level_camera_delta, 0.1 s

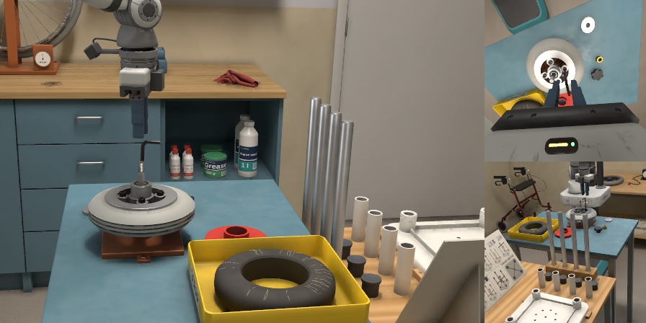R -181 321 1191, 1 100 0, 7 0 100, 22. Base. Camera 534, 1 30 95, 100 -4 0

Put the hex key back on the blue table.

R500496511499542496500
